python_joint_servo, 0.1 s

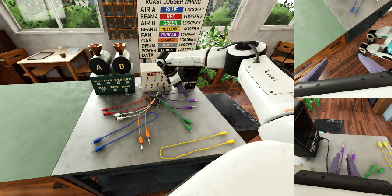R joints 103 45 -119 70 -97 105 141, 476 -498 913, -31 -53 -79, -86 51 0, 28. L joints 94 97 -68 121 -70 98 -22, 327 393 1021, 16 -20 -97, -77 -64 0, 128. Torso joints 324. Base. Head -29 40. Camera 144 -41 1303, 67 -37 -64, -49 -87 0
right.servo_j([1.795, 0.784, -2.076, 1.226, -1.701, 1.832, 2.469])
right.gripper.move(0.028)
left.servo_j([1.639, 1.698, -1.192, 2.119, -1.228, 1.711, -0.385])
left.gripper.move(0.128)
torso.move(0.324)
base.move(0.000, 0.000, 0.000)
head.move(-0.506, 0.700)

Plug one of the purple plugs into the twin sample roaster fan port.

right.servo_j([1.795, 0.818, -2.084, 1.246, -1.716, 1.816, 2.461])
right.gripper.move(0.025)
left.servo_j([1.640, 1.697, -1.191, 2.121, -1.227, 1.712, -0.382])
